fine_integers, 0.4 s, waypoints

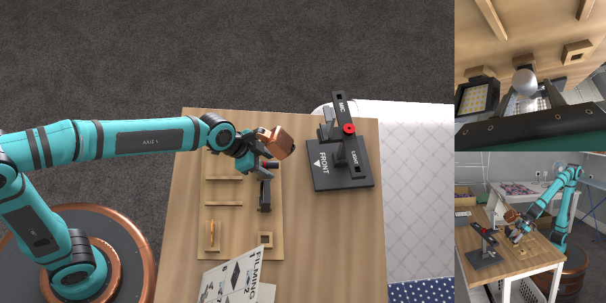R 671 116 63, 64 -8 -76, 12 99 0, 54. Camera 502 -669 1482, 4 51 -86, 99 -11 -2
67114,11611,6343,1525,24369,-559,5392

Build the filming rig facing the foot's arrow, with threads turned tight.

67711,11546,5543,1520,24349,-554,5455
